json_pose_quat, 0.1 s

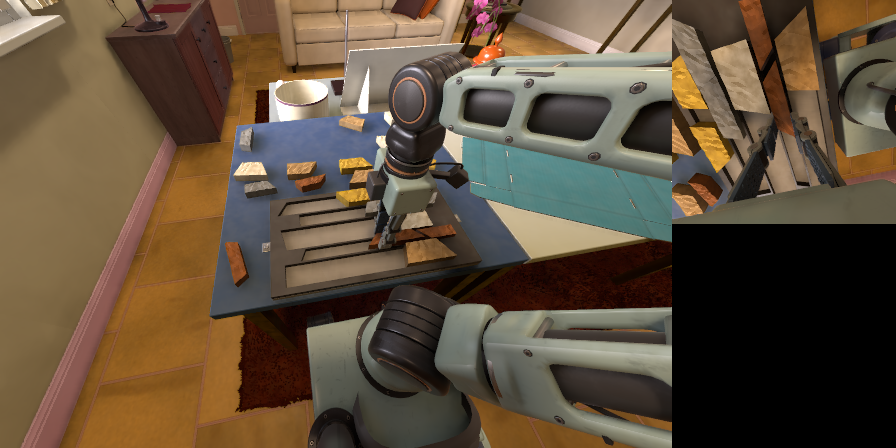R 232 -23 857, 0 1 -100, -100 0 0, 25. Base. Camera -8 122 1252, 58 -10 -81, -18 -98 0
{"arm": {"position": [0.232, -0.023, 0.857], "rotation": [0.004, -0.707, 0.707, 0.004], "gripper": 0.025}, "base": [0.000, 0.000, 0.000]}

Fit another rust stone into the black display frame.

{"arm": {"position": [0.232, -0.024, 0.852], "rotation": [0.003, -0.707, 0.707, 0.003], "gripper": 0.013}}
